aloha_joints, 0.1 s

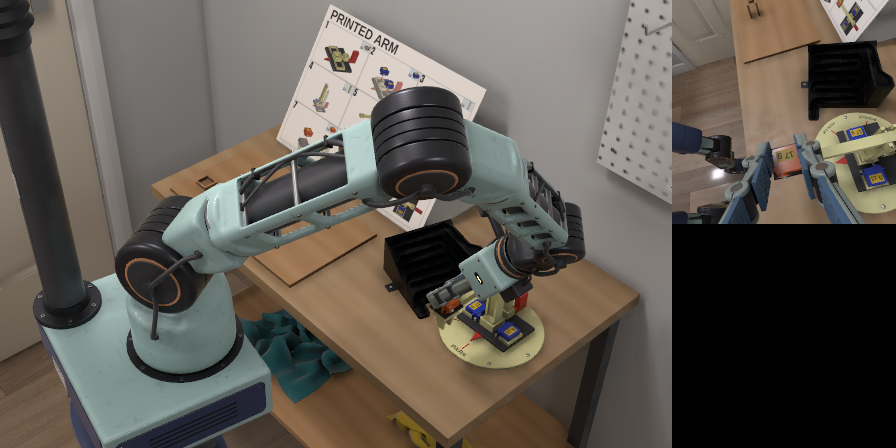R joints 51 48 38 107 5 52 57, 443 -14 166, -11 59 -80, 98 17 0, 27. Torso joints 424. Base. Camera -257 -858 1211, 39 66 -64, 86 -51 0
[0.896, 0.846, 0.664, 1.860, 0.093, 0.902, 0.994, 0.19, 0.424, 0.000, 0.000, 0.000]

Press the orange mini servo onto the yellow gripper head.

[0.884, 0.866, 0.652, 1.853, 0.086, 0.889, 0.995, 0.00, 0.424, 0.000, 0.000, 0.000]
